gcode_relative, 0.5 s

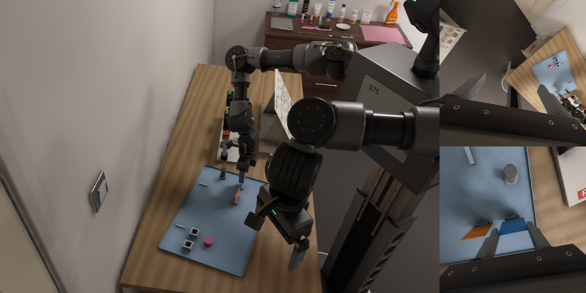R 301 -396 862, 0 0 -100, -73 -68 0, 59. L 609 177 1338, 0 0 -100, 0 -100 0, 110. Base. Camera 929 482 1952, -37 -65 -66, -89 46 5

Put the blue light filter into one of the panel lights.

T1 G91 G1 X-51.0 Y-75.7 Z84.6 A-0.1 B0.1 C4.4 S48.1
